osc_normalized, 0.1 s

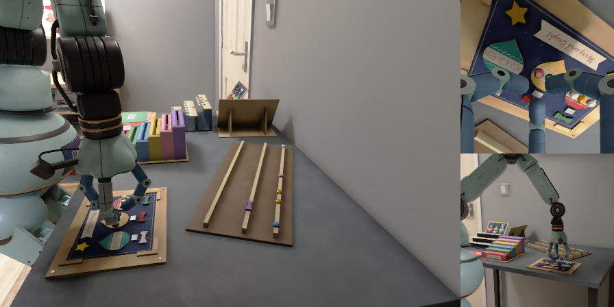R 239 -402 36, 0 0 -100, -2 100 0, 20, tips 0 -18 133, 15 9 133, -15 9 133. Base. Camera 349 -848 336, 18 90 -40, 98 -19 2

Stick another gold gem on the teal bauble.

[0.085, 0.008, 0.061, -0.002, -0.002, 0.008, 0.72, 0.000, 0.000, 0.000, 0.000, 0.000, 0.000, 0.000, 0.000, 0.000, 0.000, 0.000, 0.000]
